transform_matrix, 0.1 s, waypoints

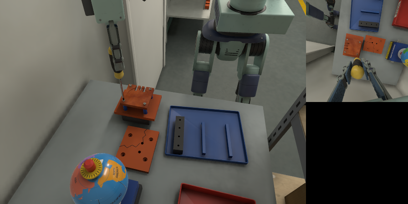R 475 -409 263, 1 0 -100, 93 36 1, 32. Base. Camera 902 -241 589, -65 -12 -75, -15 99 -3
matrix: -0.361 0.932 0.011 0.475 0.932 0.361 -0.004 -0.409 -0.007 0.009 -1.000 0.263; gripper: 0.032
base: 0.000 0.000 0.000

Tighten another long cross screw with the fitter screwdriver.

matrix: 0.084 0.996 0.008 0.478 0.996 -0.084 -0.008 -0.409 -0.007 0.009 -1.000 0.261; gripper: 0.023
